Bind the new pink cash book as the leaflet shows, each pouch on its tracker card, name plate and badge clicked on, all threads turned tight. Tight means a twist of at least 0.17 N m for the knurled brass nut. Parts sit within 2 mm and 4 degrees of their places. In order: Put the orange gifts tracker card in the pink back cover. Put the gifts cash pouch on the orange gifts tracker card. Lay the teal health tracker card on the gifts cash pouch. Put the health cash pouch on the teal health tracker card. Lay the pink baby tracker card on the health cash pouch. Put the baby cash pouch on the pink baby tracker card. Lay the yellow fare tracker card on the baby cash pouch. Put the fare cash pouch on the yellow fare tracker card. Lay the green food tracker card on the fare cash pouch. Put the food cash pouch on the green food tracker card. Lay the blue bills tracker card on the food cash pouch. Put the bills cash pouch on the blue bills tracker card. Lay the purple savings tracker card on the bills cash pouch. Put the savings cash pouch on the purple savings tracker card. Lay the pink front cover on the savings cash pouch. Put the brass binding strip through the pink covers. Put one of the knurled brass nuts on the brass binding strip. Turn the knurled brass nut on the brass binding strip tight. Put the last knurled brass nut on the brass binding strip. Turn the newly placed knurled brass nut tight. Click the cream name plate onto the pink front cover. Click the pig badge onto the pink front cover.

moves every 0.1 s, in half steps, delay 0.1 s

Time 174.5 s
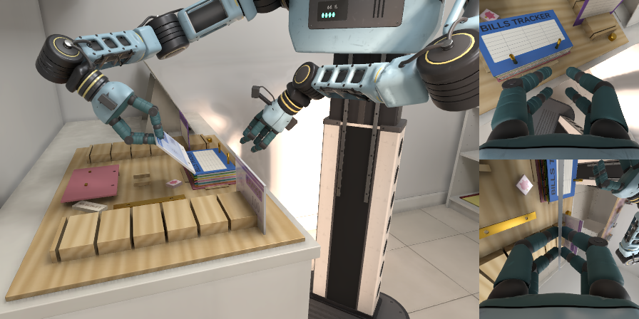C520 R456550419576564508562424519000t519495630i519508630m481507630r481494630e453502480 L504566459438572533521475594019t519518631i519482631m481482631r481518631e579516377

R541524588515500450500e505516532
R542526591515500450500e506516528
R543524589515500450500e507514526
R541530584515500454500e507510515
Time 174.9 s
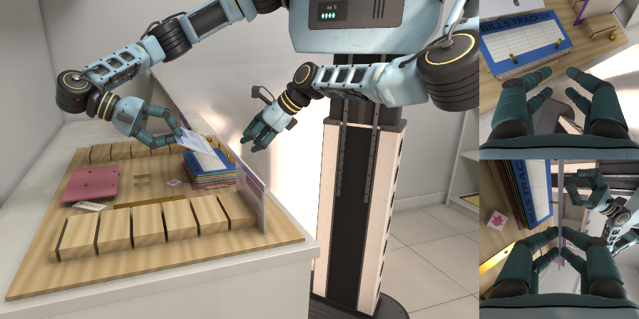C520 R462553432590543512541410513000t519495630i519508630m481507630r481494630e453504484 L504566459438572533521475594019t519518631i519482631m481482631r481518631e579516377

R537538576514500458500e503506499
R529544558510500468500e503506482
R518544537e501508470
R510534519504498491500e505510470
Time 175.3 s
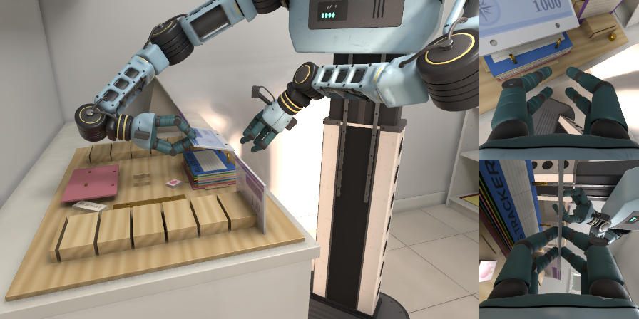C520 R467559444597520514519402506000t519495630i519508630m481507630r481494630e454505486 L505566459438572533521475594019t519518631i519482631m481482631r481518631e579516377

R505520508
hold
R504500501499500502500
hold
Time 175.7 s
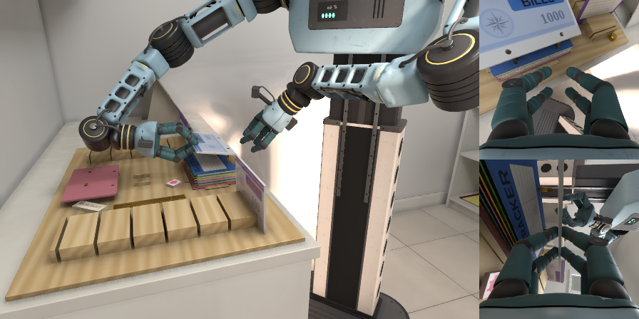C520 R468563445597517515516401505000t519495630i519508630m481507630r481494630e455506482 L505566459438572533521475594019t519518631i519482631m481482631r481518631e579516377

R502498501
hold
R501502503498500499500
R501506503499502497500e501502485
R501508503499502497500e503502482
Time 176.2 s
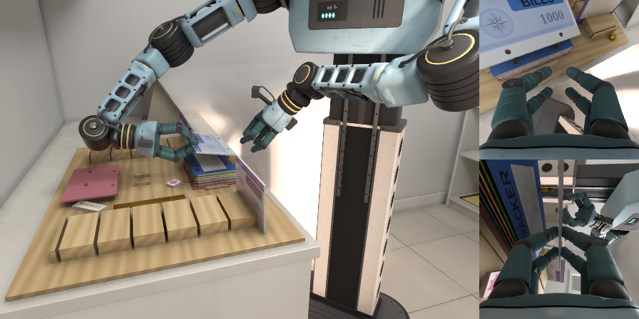C520 R468563446597518514517402506000t519495630i519508630m481507630r481494630e455506482 L504566459438572533521475594019t519518631i519482631m481482631r481518631e579516377

R501510503499502497500t500533475e503502482
R503510503
R503512503499500502500
R504510501496500509500
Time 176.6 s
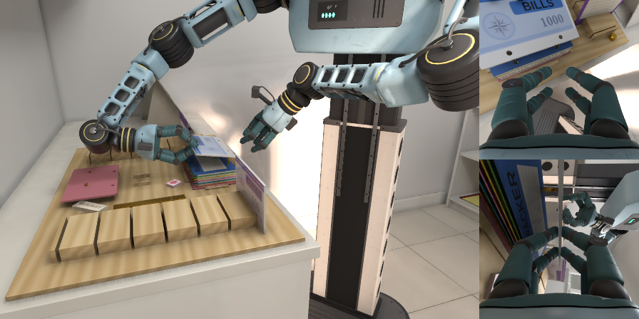C520 R468565446598516513515401506000t519495630i519508630m481507630r481494630e455506480 L505566459438572533521475594019t519518631i519482631m481482631r481518631e579516377

R506508500495500518500
R506506500494500521500
R506504502494500521500
hold
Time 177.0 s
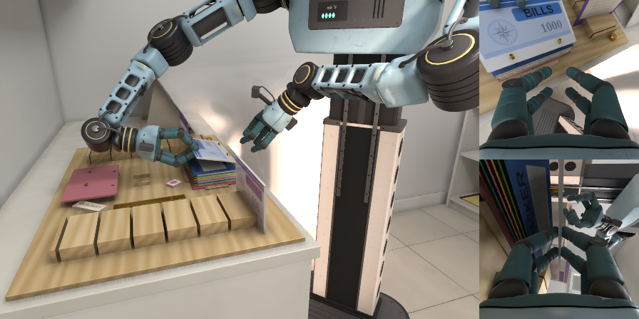C520 R468567446596525513524403508000t519495630i519508630m481507630r481494630e453503484 L504566459438571533521475594019t519518631i519482631m481482631r481518631e579516377

R502500501497500507500
hold
hold
hold
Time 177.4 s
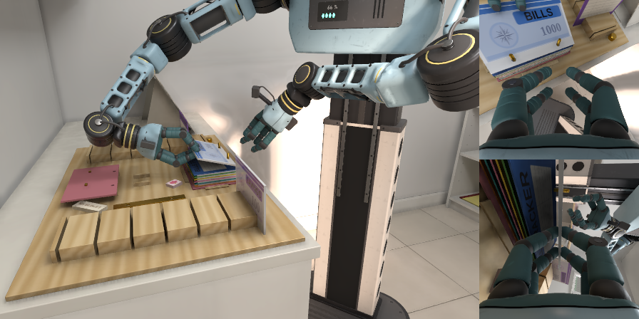C520 R468568446595529513528405510000t519495630i519508630m481507630r481494630e453502485 L505566459438571533521475594019t519518631i519482631m481482631r481518631e579516377

R502498501499500508500t500518490i500471481m500471481r500528481
R504498501495500518500t500501500i500501500m500499500r500499500
R506496502492500531500t500498500i500502500m500502500r500498500
R506496502491500540500t500496500i500504500m500504500r500496500
R502494501489500545500t500493500i500506500m500507500r500494500
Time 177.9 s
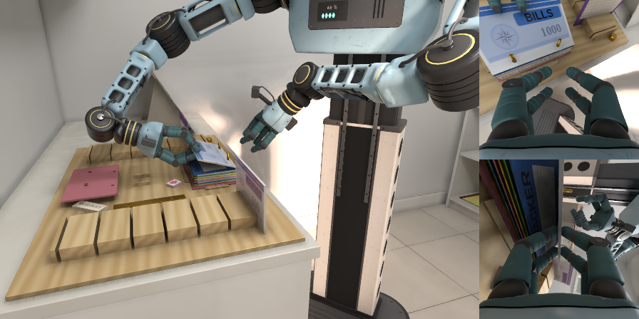C520 R468568446592537512536407512001t519493631i519510631m481509631r481492631e452499489 L504566459438572533521475594019t519518631i519482631m481482631r481518631e579516377

R494494498487500546500t500492500i500507500m500508500r500493500
R480486501487500546500t500494500i500504500m500504500r500495500
R470474510485500544500
R473450537485502539500
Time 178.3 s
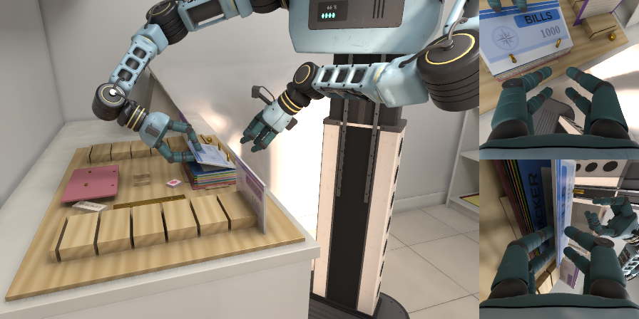C520 R467568446579560509558421518015t519485631i519516631m481516631r481485631e450491498 L505566459438571533521475594019t519518631i519482631m481482631r481518631e579516377

R482426564482502536500
R489406586482504536500
R492396595479504537500
R493400602479504537500
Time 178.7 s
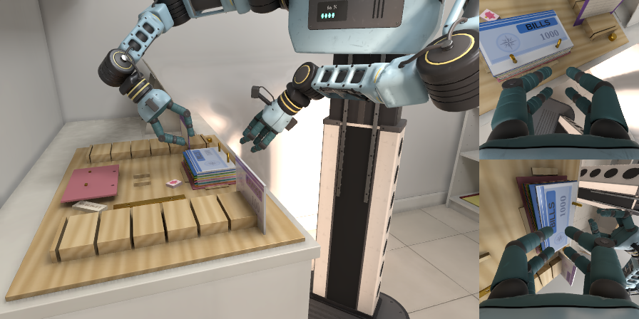C520 R462556456561579500577441524016t519484631i519516631m481515631r481485631e457473521 L504566459438572533521475594019t519518631i519482631m481482631r481518631e579516377

R494412607479502539500e617406620
R492434610479502539500e633418606
R492454610479504539500e643434591
R490478612478504541500e645448570
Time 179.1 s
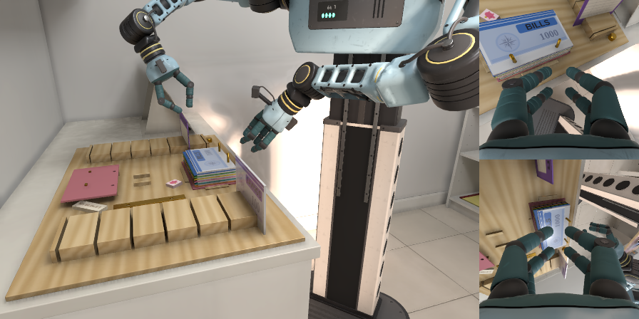C520 R460543471544589489588461528016t519484631i519516631m481515631r481485631e472461536 L505566459438571533521475594019t519518631i519482631m481482631r481518631e579516377

R490496610478504541500e644464555
R492516600481502538500e624480539
R495534586483502532500e601498528
R495550562489502524500
